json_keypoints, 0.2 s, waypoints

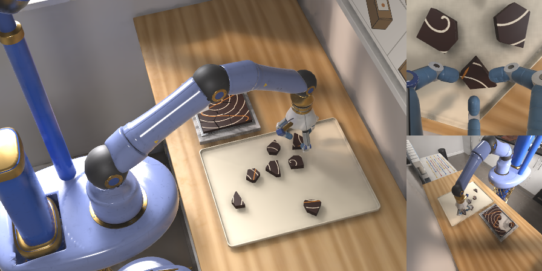R 639 116 869, 0 0 -100, 6 100 0, 45, tips 0 -31 132, 26 15 133, -27 15 132. Base. Camera 118 -1040 2428, 12 63 -77, 96 -28 -8
{"arm": {"points": [639.1, 115.5, 988.5, 637.2, 83.1, 868.5, 640.8, 148.4, 868.6], "thumb": [0.0, -31.1, 132.4], "index": [26.4, 14.9, 132.8], "middle": [-26.8, 14.9, 132.5]}, "base": [0.0, 0.0, 0.000]}

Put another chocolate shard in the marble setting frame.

{"arm": {"points": [639.0, 116.6, 979.2, 637.3, 84.2, 859.2, 640.9, 149.5, 859.3], "index": [26.6, 15.0, 132.9], "middle": [-27.1, 14.8, 132.4]}, "base": [0.1, -0.1, 0.000]}
